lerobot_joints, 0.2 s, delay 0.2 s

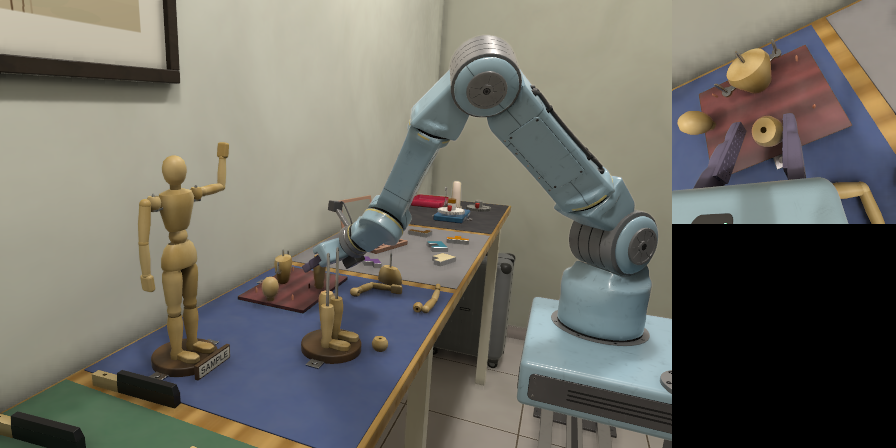R joints -47 44 -40 124 20 -29 -145, 607 84 887, 77 -19 -60, -24 -97 0, 45. Torso joints 481. Base. Camera 159 1008 1223, 40 -88 -24, -91 -42 2
{"j1.pos": -47.2, "j2.pos": 43.6, "j3.pos": -39.8, "j4.pos": 124.2, "j5.pos": 19.5, "j6.pos": -28.8, "j7.pos": -145.2, "grip.pos": 63, "t1.pos": 480.6, "forward.pos": 0.0, "left.pos": 0.0, "turn_left.pos": 0.0}

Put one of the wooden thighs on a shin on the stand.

{"j1.pos": -47.4, "j2.pos": 43.8, "j3.pos": -40.1, "j4.pos": 124.1, "j5.pos": 19.8, "j6.pos": -28.5, "j7.pos": -145.1, "grip.pos": 8, "t1.pos": 480.6, "forward.pos": 0.0, "left.pos": 0.2, "turn_left.pos": 0.0}
